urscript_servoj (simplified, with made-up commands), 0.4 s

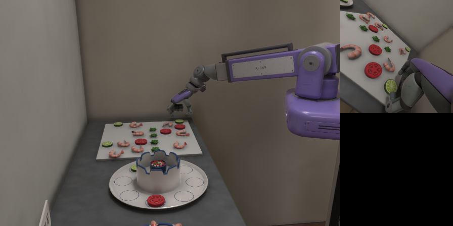R joints 25 78 41 33 -56 -63, 608 -155 43, 0 0 -100, 91 41 0, 29, tips 16 15 107, 16 81 107, 7 36 87, -9 32 78, -18 32 70. Torso joints 703. Base. Camera 244 1231 532, 27 -91 -31, -96 -28 -1
servoj([0.4353, 1.3577, 0.041, 0.5825, -0.9819, -1.0913])
rq_move(175)
set_thumb([0.016, 0.015, 0.107])
set_index([0.016, 0.081, 0.107])
set_middle([0.007, 0.036, 0.087])
set_ring([-0.009, 0.032, 0.078])
set_little([-0.018, 0.032, 0.070])
set_torso([0.703])
set_base([0.000, 0.000, 0.0000])

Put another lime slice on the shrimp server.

servoj([0.4320, 1.3560, 0.041, 0.5795, -0.9782, -1.0912])
set_thumb([0.016, 0.015, 0.108])
set_index([0.016, 0.081, 0.108])
set_little([-0.018, 0.032, 0.071])
